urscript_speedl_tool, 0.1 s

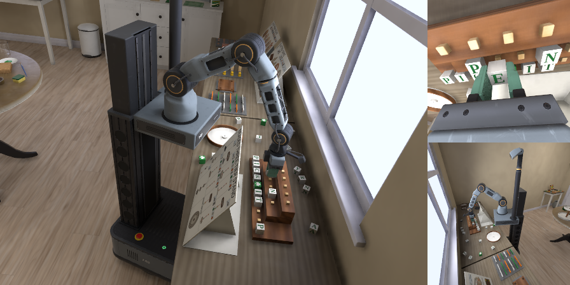R 324 851 970, 0 100 0, -7 0 -100, 27. Base. Camera 959, 6 60 80, 100 -10 0

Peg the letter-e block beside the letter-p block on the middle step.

speedl(in_tool([0.000, 0.002, 0.078, 0.00, 0.00, 0.00]), a=5)
rq_move(203)
set_base([0.000, 0.000, 0.00])
